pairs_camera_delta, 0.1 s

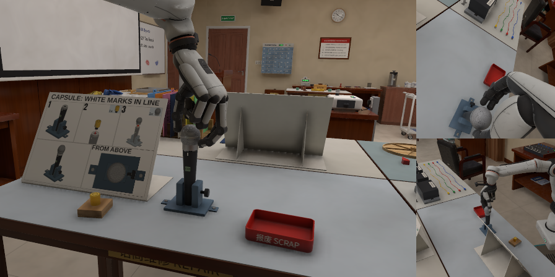R -40 -16 762, -33 87 36, 85 44 -30, 57, tips 21 27 177, 33 105 178, 9 106 178, -14 57 94, -30 56 85. Camera 364, 3 -97 -23

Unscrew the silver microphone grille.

position x=-2 y=+1 z=+1 rotation rx=-1.0 ry=+22.3 rz=+5.7 grip=-1 thumb thumb_x=+0 thumb_y=+0 thumb_z=+0 index index_x=+0 index_y=+0 index_z=+0 middle middle_x=+0 middle_y=+0 middle_z=+0 ring ring_x=+0 ring_y=+0 ring_z=-1 little little_x=+0 little_y=+0 little_z=+0
